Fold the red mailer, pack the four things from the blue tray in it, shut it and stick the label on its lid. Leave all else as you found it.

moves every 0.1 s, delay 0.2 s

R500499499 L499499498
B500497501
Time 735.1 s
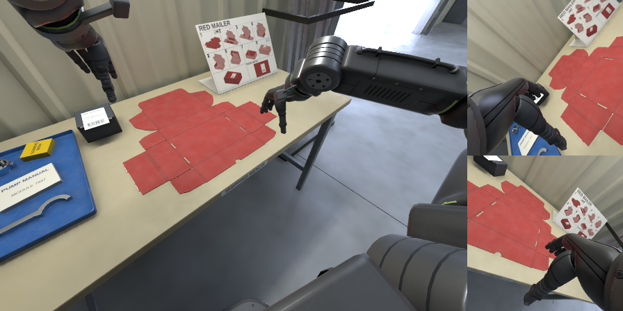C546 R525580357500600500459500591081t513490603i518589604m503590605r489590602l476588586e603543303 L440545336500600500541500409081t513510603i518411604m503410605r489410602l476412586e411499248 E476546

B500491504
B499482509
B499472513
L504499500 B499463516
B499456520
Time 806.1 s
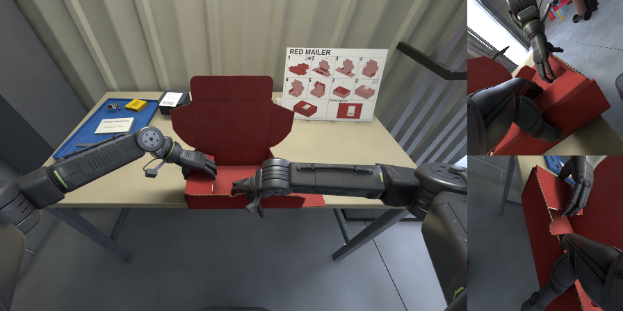C547 R509636321512598486433518573081t513479597i519599598m503600598r490601595l476598578e593577294 L472628340513599502401513496068t513500604i518418605m503421605r489417602l477423591e396580285 E500547

R501504496t500496498i500503498m501493502r500502499l500502498
R501494492t500490494i500508494m501500498r500508495l499506494 Lt500478499i499512501m500503500
R502481487498500499500t501488491i500510492m501502497r500509493l498507492 Lt500476499i499513501
R504473492503504502500t500492492m500505496r500508494 L500498499t501475499
R508474500510509507500t497497496m500509495 Lt500475498i500513501m500503500r501502500l500501500
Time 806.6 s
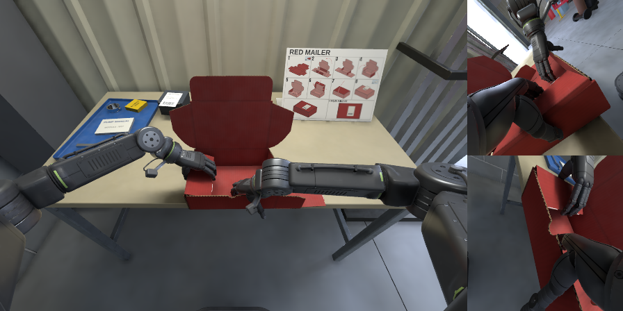C547 R509636320512598486434519572081t513474595i518603596m505596599r490603594l476600576e592576294 L472628340512599502401512496067t513500604i518419605m503422605r489418602l477423591e396579285 E500547

R511479507515513510500t499500498m499511494 Lt500477498i500515501m500504500r501503500
R514482510517515512500t500500499m499509496
R518486512515519510500t499500499 Lt499476497i500516501m500505500r500504501l501502501
R522492512513522507500t500500499m499502499 Lt499474497i500517501
R525496512511524504500e510507487 Lt500473496
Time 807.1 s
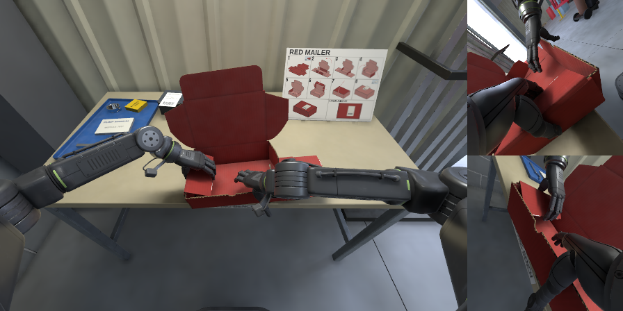C547 R512625321500600500444500583081t513469589i518610590m504608592r490611588l475604571e600575289 L471628340512599502401512495061t514495605i518420605m503423605r490418602l476424591e395579285 E500547

R527499511510525503500t501500500e507507489 Lt500472496i499518501r500503500
R528502512508526502500 Lt500471495m500505499l501501500
R529505514506526502500 Lt500470495i499520500m500506499
R522506515503520501500 Lt499469494r501504500
R512505514501512500500
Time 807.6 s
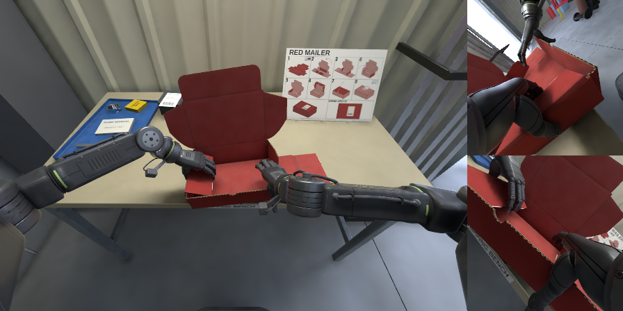C547 R523623328496598518478482596081t513469589i518610590m503610591r490611588l474604571e605579282 L471628340512599502401512495060t514494605i517420605m503423606r489419602l477425591e395579285 E500547

R504506510 Lt498466493i501522500m501506500r500504500l500501500
R501507506499502499500t499500500
R500506502 Lt497464492i502523500r500504500
hold
Lt496463491i502525499m501507499r501505500
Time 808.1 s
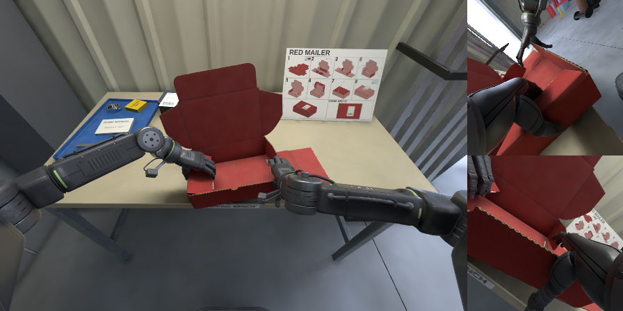C547 R529626334499598520497480598081t513469589i518610590m503610591r490611588l474604571e604582282 L471628340512599502401512494058t516493605i516420604m503424605r489421602l477425591e395579285 E500547

Lt496462490
Lt496461489i502525499
hold
R500497498r500499500 L502499499500501501500t496460489i501526499m501507499
R500495497 L503500499500501504500
R500493496 L504501499500502506500
R501492496r500501499e502493502 L504501499500502506500
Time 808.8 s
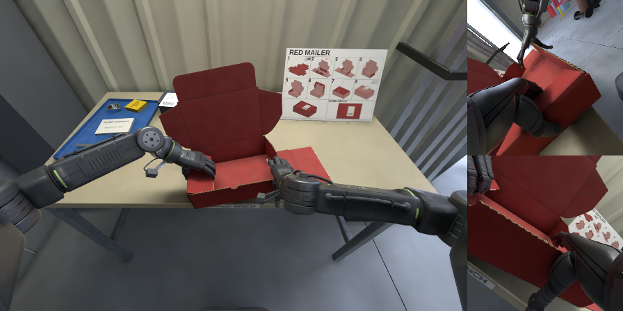C547 R529626334499598520497480598081t512469589i518610590m503610591r490611588l474604571e604582282 L471628340511599502401511494057t515493605i517421604m503425605r490422602l477425591e396579285 E500547

R500491496e503489504 L504501500500501507500
R500491496t501500500r500501500e503484506 L504501499500501507500
R501494494e502483506 L503500496500502505500
R501497491e502484505 L501499492500504502500
R501500488500499500500e502484504 L500500489500505500500i501525499r499506501l498503501
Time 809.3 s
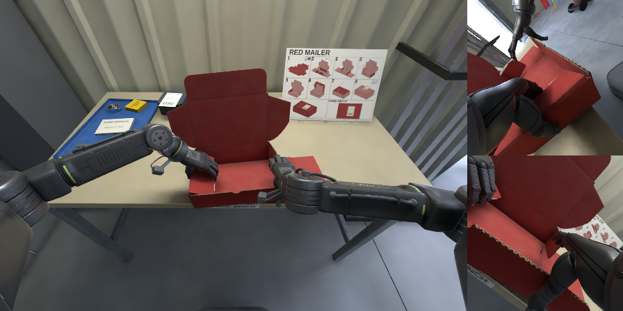C547 R529623332499598520497480598081t512469589i518610590m503610591r490611587l474604571e604578283 L473629341500600501400500495056t512492604i518421604m504425605r490421602l478423591e398577288 E500547

R501501487t499500500e502486503 L499500487500505500500
R502501488501499500500e502485503 L499499487500505500500
R502501488e500485504 L499499488500505499500
R502501488e499484505 L499499488500505499500
R502501488e499484505 L499499488500505499500
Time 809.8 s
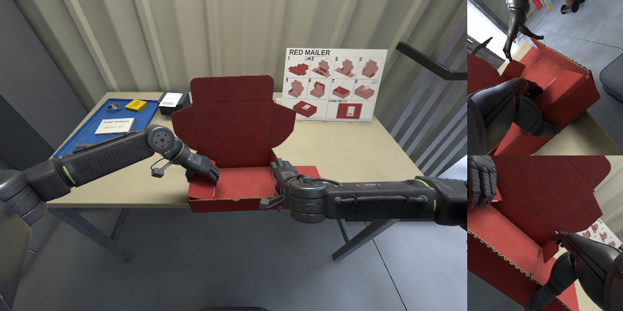C547 R530623328499598521496479598081t513469589i518610590m503610591r490611588l474604571e605571285 L473629336497600500400497501056t513492604i518421604m504425605r489421602l477424591e398577288 E500547

R501501492500500500500e500488504 L500499491501505499500
Re499493503
L500499497500502499500
R501500499 Ll500501500
hold
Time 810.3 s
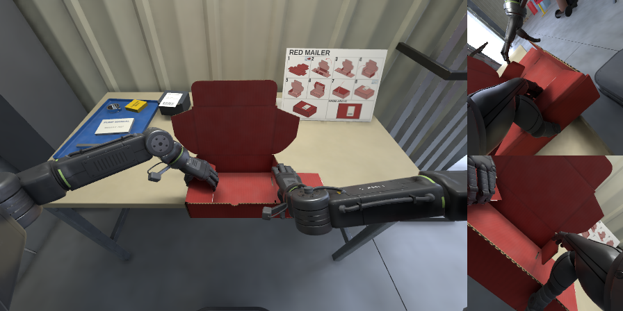C547 R530623324499598522496478598081t513469589i518610590m503610591r490611588l474604571e605565286 L473630333497600501400497506056t514492604i518421604m503425605r489422602l476424591e396577287 E500547

Ri503497504m500497505r498498504
Ri504505497m500495507r496502500
Ri503507495m500497505r497503499
Ri502509493m500501502r498506496
Rm500504500 Lr501504500l500500501
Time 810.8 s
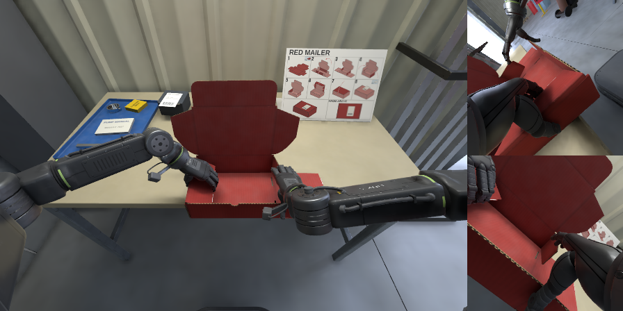C547 R530623324499598521496479598081t513469589i521612590m503607596r487612589l474604571e605565286 L473629332497600501400497506056t514492604i518421604m503425605r489422602l477424591e396577287 E500547

Rm500505499r499504497
Rm500505499r499504497
Rm500505499r500504497
Rm500505498r500503497
Rm500505498
Rm500506497
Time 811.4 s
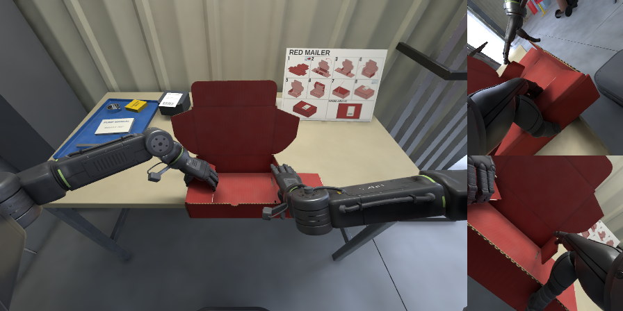C547 R530623324499598521496479598081t513469589i522619584m503615595r485621583l474604571e605565286 L473629332497600501400497506056t514492604i518421604m503425605r489422602l477423591e396577287 E500547

Rm500505497
Rm500505496
Rm500504497
Lt498466493i500522500m501506500l501500500
L501498499500500497500t498485499i501509501m500502500r500502500l501500500
R500501500 L502496499500499494500t500501500i500500501m500499500r500499500l500499500
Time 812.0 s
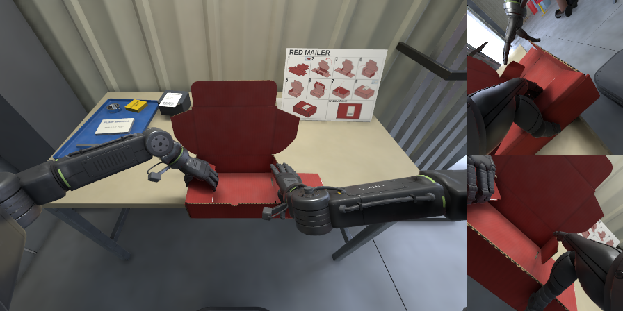C547 R530623324499598521496479598081t513469589i522619584m503625589r485622582l474604571e605565286 L473629332497600501400497506056t514492604i518421604m503425605r489422602l477423591e396577287 E500547

L502496499500498493500i500499500
R499502499 L502496499500497493500t499500500i500499500m500499500r500498500l499498499
L501496499500496493500t499499500m500498500r500498500l499497499
R500501499 L502496500500496493500t499501500i501498500m500496500r500496500l500497499
R500501500 L502496500500496493500t499509499i501494500m500490499r500491500l500492496
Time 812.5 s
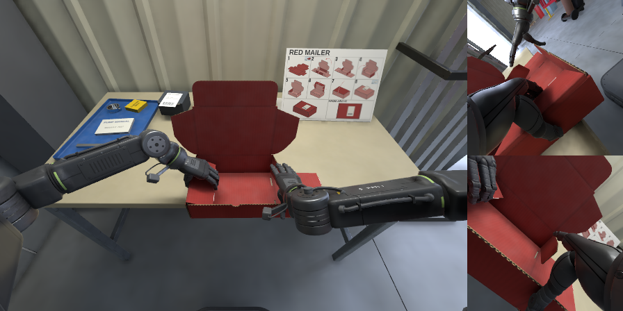C547 R530624324499598521496479598081t512469589i522619584m503626589r485622582l474604571e605565286 L474628332505600500400505502065t514498604i517417604m503423605r489419602l477423591e395578285 E500547

L502497499499496493500t498508499i501495500m500490499l500492496
R500501499 L501498499500497495500t498506500i500498500m500495500r500497500l500495498
Lt499500500m500501500r500502500l499496498
Lt500496501i500504502m500506501r500504500l500502501
Lt501488502i500508503m500503501r500508500l500505502
